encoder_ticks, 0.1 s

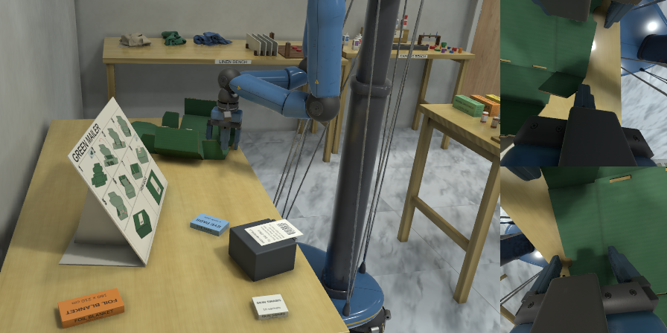R joints -29 -6 96 10 -83 -61, 359 -13 16, 3 21 -98, 100 0 3, 90. L joints -23 -14 114 0 -97 -67, 328 111 65, 3 0 -100, -100 0 -3, 0. Torso joints 750. Base. Camera 56 1596 671, 11 -91 -41, -99 -15 6
1713,1981,3141,2161,1102,1349,90,1787,1883,3340,2043,939,1284,0,750,0,0,2048

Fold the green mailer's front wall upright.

1720,1992,3105,2172,1109,1340,90,1803,1916,3340,2044,907,1268,0,749,0,0,2048
